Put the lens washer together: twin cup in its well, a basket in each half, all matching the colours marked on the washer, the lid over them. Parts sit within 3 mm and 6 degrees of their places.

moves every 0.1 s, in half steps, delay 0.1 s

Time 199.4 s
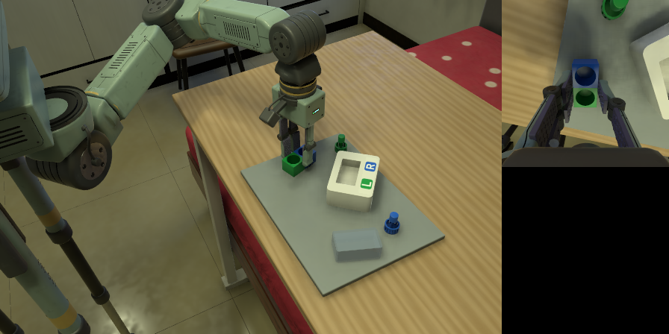C542 R515639418500600500566500425033e452594480

R502470498
R512448490500492500500
R527438479500482500500
R552450457500464500500
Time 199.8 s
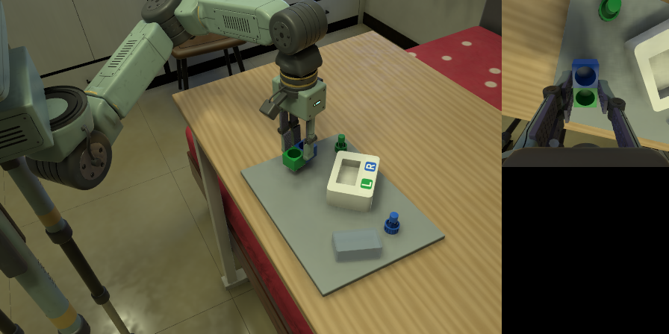C542 R516633418500600500568500427033e453591479

R571472441500450500500
R577488439502448498500
R572498443502452498500
R546504462500468498500
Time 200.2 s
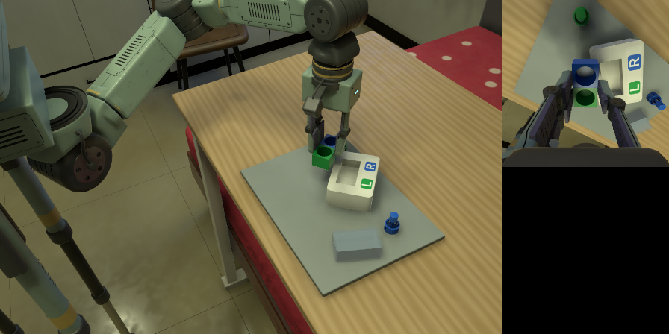C542 R529625407499600500588501452033e465583466

R527506479500482498500
R511506492500492498500
hold
hold
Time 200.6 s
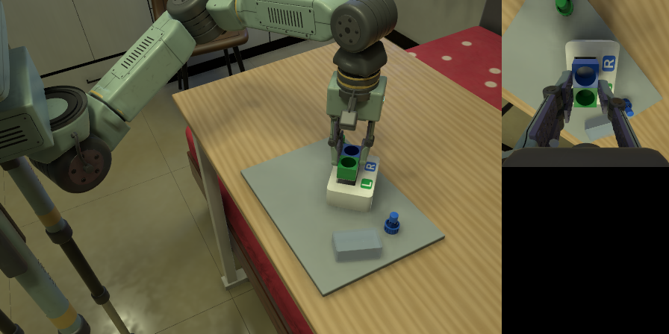C542 R536626401500600500595501467033e471582460

hold
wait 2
R500504500
R500508500
R500514502
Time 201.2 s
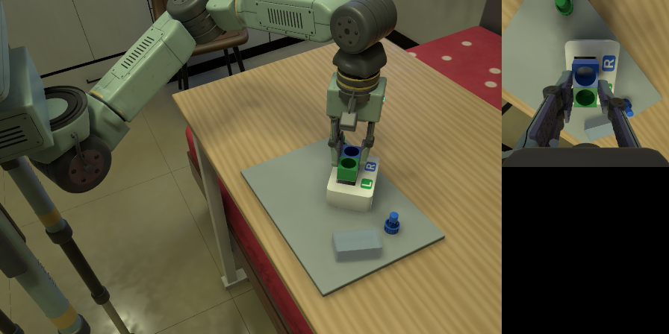C542 R536626401500600500595500468033e471582460

R500520502
R500522500
R500522500
R500516500
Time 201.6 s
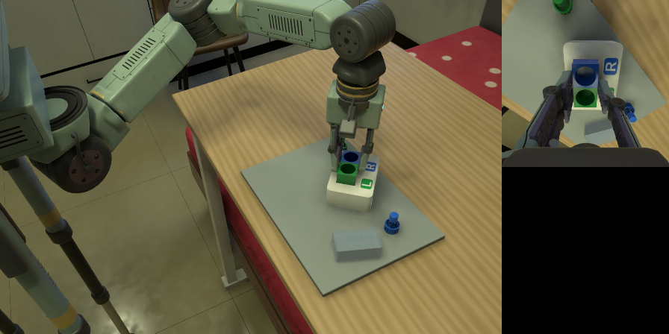C542 R536630401500600500595501468033e471584461

R500512500
hold
hold
R500502500500500500511
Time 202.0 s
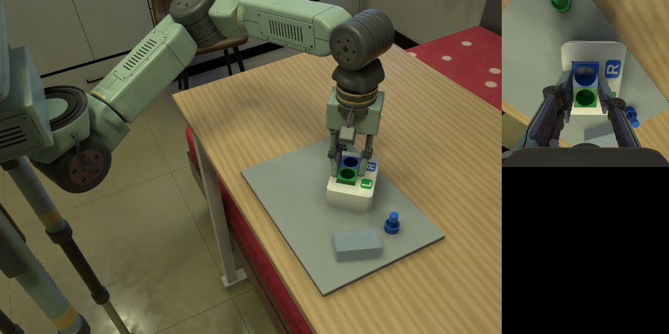C542 R536633401500600500595500468033e471585461

hold
hold
hold
hold
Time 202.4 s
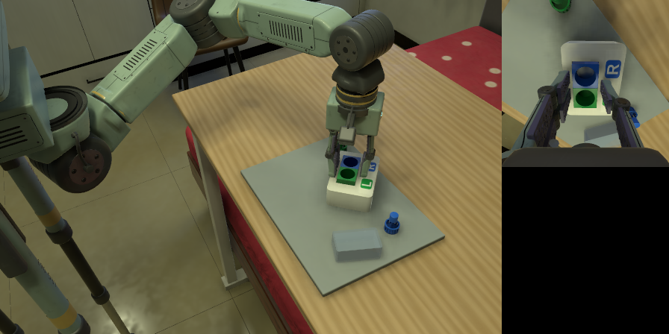C542 R536633401500600500595500468044e471585462

hold
R500488500
R498478502500500500484
R499474508
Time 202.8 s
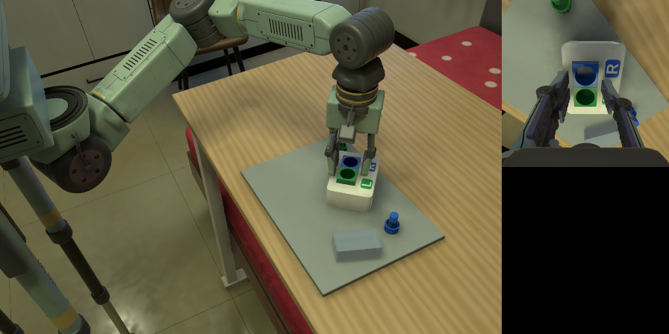C542 R536632401500600500595500468044e471585461

R501478520
R501488542
R503496564
R504500583
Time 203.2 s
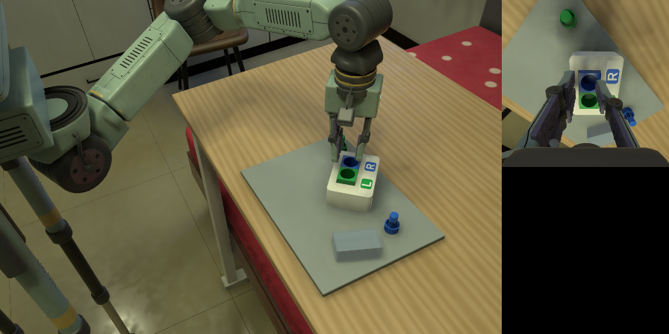C542 R536628408500600500595500468028e469583463

R503502591
R501506579
R502510559
R501516532
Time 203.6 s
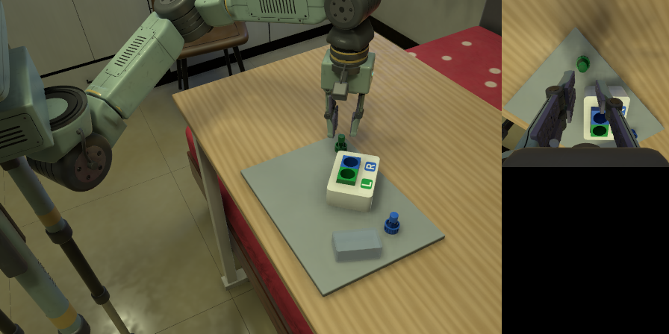C542 R537628424500600500595500468028e462586470

R500518512
R500512502
hold
hold
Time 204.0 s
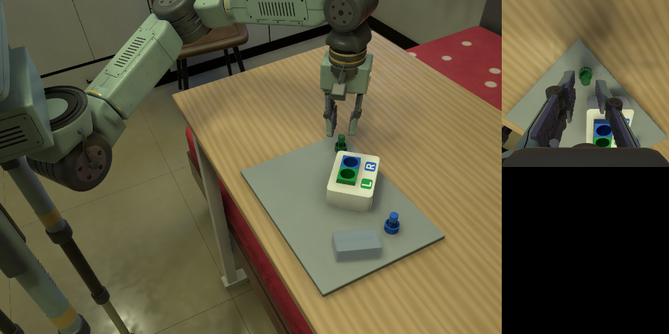C542 R537632428500600500595500468028e461588472

R500504500
R502510500
R502520500
R500524500
R498520500
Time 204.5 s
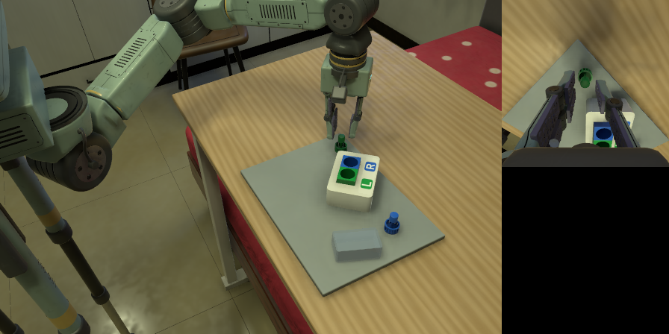C542 R537633428500600500595500468028e461589473

R500512500
R500506500
hold
hold
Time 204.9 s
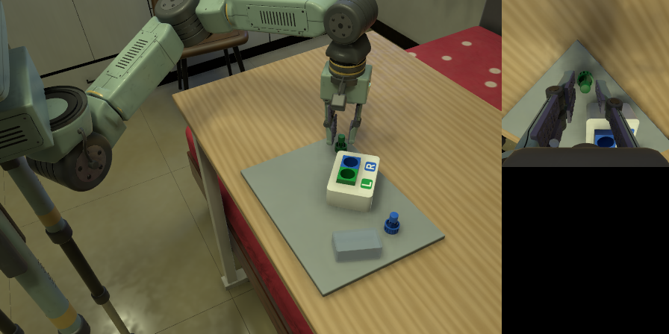C542 R537637428500600500595500468028e461590473

R500500500500500500482
hold
hold
hold
hold
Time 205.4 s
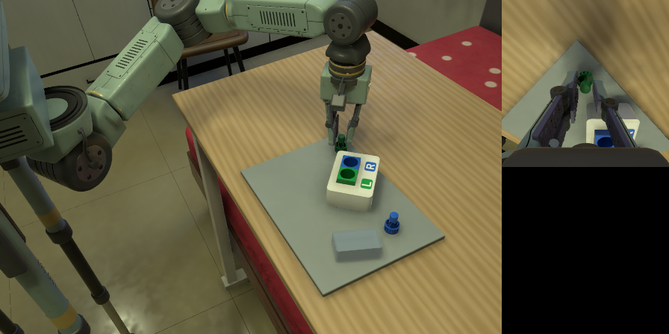C542 R537637428500600500595500468016e461590473

R500500500500500500496
hold
hold
hold
hold
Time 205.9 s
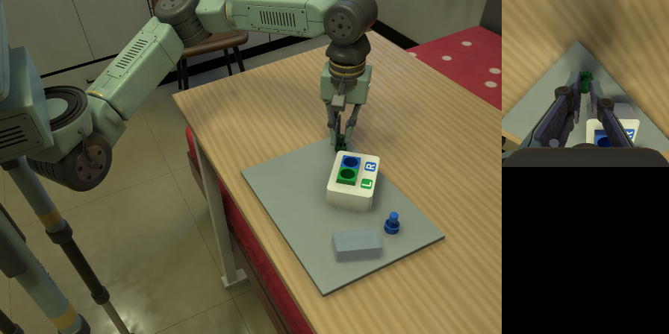C542 R537637428500600500595500468012e461590473

R500488500
R500474498
R500454490
R499440480
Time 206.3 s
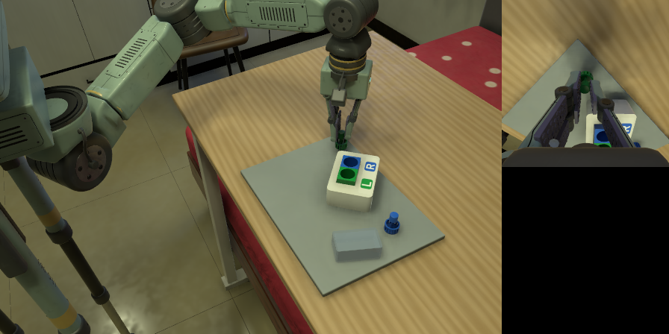C542 R537633428500600500595500468012e461589473

R497440456
R495452432500500502500
R495472412503500504500
R494488402
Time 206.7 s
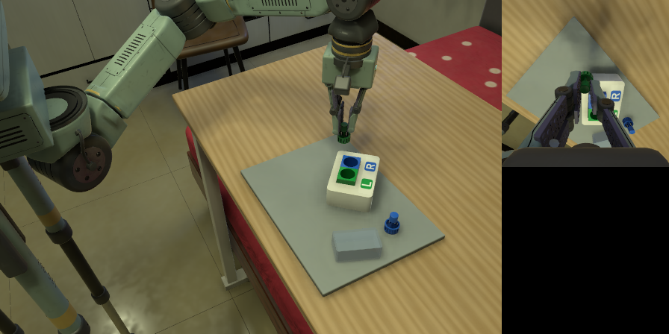C542 R536622417499600501595501468012e464583467

R495498410500500502500
R496502430500500502500
R497504456
R498506478
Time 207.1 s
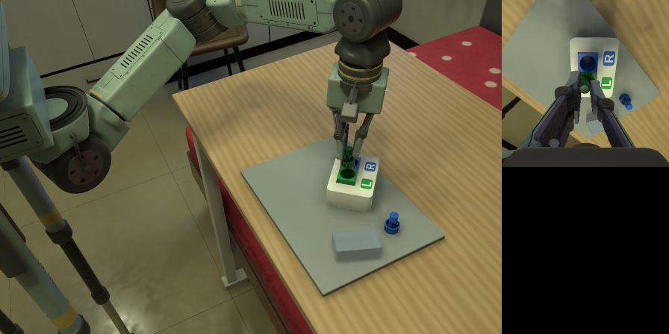C542 R536621400497600502595503468012e472580458

R499504492
hold
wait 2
R500502500
R502508500e500496500
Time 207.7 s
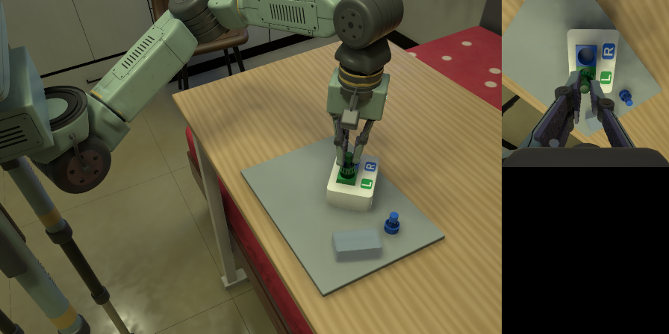C542 R535622397497600502595503468012e473580456

R502514500
R500518500
R500522502
R500522502
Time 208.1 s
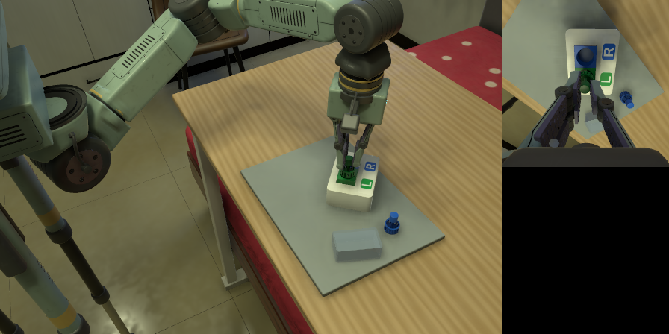C542 R535624397497600502594503467012e473580457

R500522500
R500520500
R500514500
R500510500
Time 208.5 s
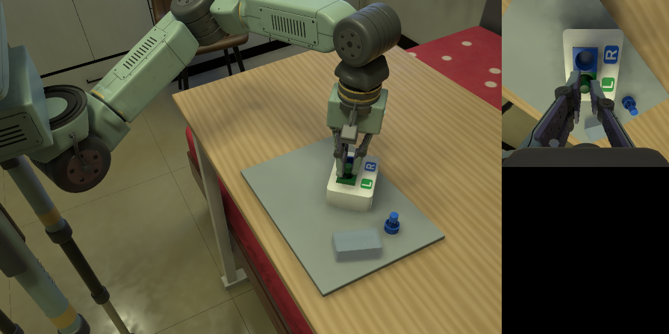C542 R535629397497600502595503467012e473582458

hold
R500502500
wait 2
R500502500500500502511
hold
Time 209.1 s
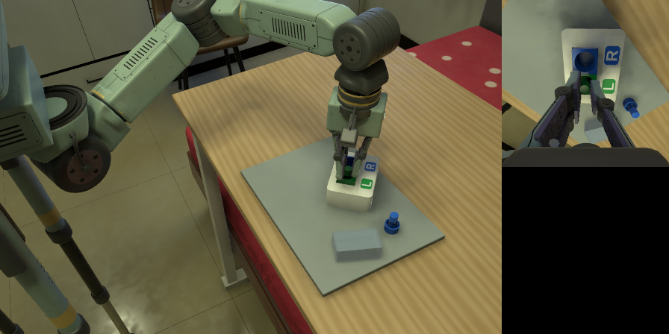C542 R535630397497600502595503468012e473583458

hold
hold
hold
hold
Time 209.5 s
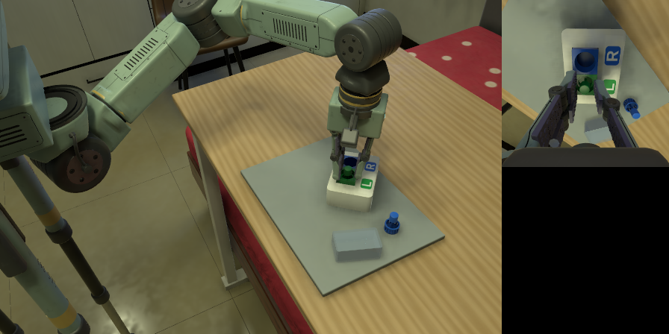C542 R535631397496600502594504468023e474583458

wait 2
R500488500
R500478500500500498505
R505472493
R511474482
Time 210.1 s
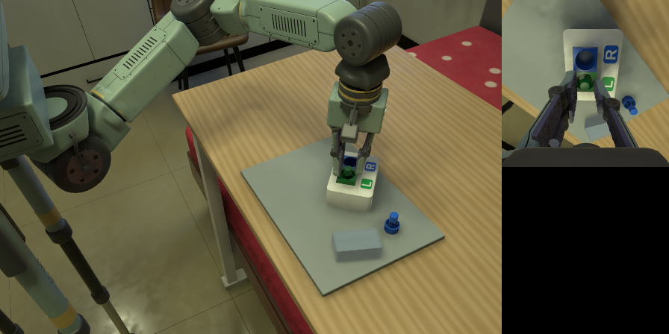C542 R535628397497600502595503468023e473582458

R524482462
R538494447498500498500
R549502431497500496500
R552508424
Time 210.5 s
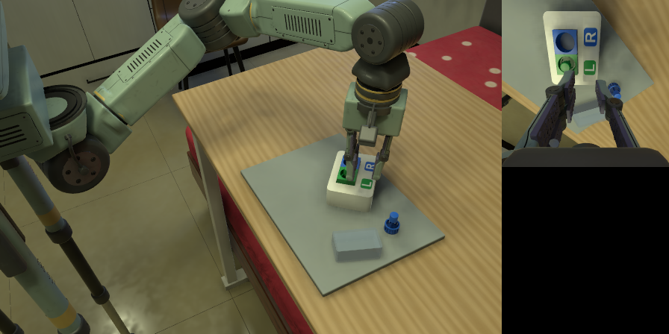C542 R542625388498600501595502467028e478581450

R545518432499500496500
R535530452
R518532475
R508524488
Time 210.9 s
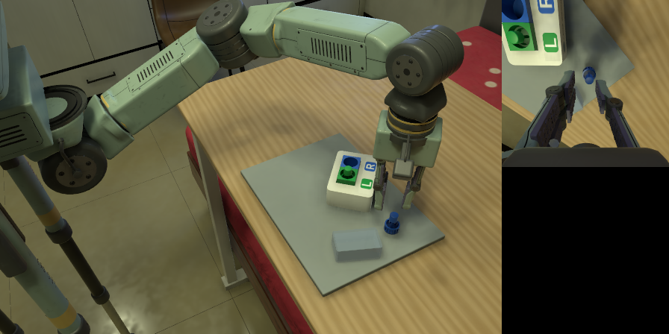C542 R550629375499600501595501467028e487583437

R502512498
R500504500
hold
hold
R500504500
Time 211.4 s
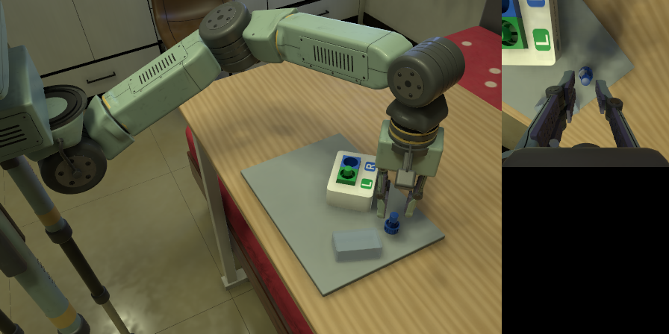C542 R551632375500600500595501468028e488585437

R500510500
R500520502
R500524502
R500520500
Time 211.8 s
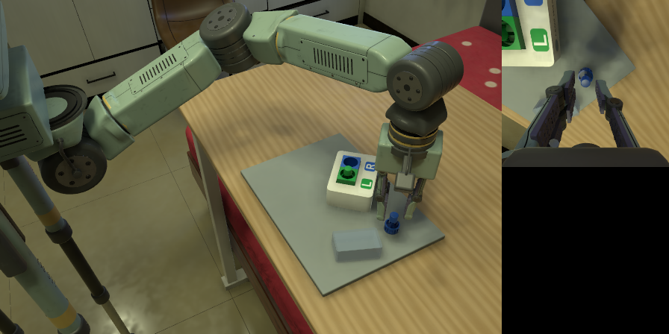C542 R551634375500600500595500468028e488586437

R500512500
R502506500
hold
hold
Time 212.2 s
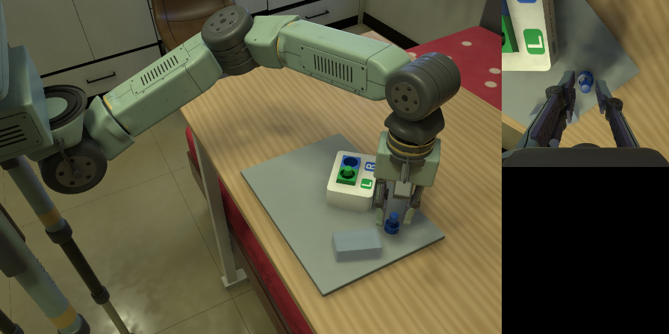C542 R551637375500600500595501468028e488587438

R500500500500500500481
hold
hold
hold
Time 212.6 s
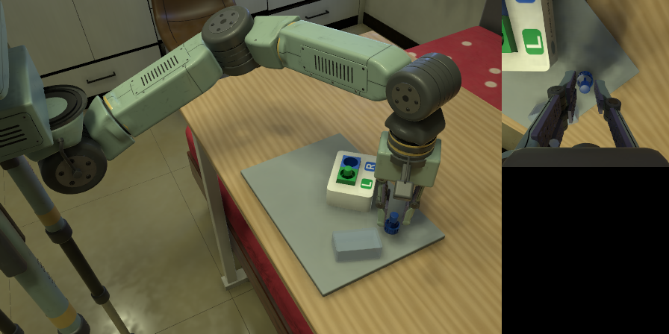C542 R551637375500600500595501468021e488587438

hold
hold
hold
R500500500500500498497
R500500500500500500497
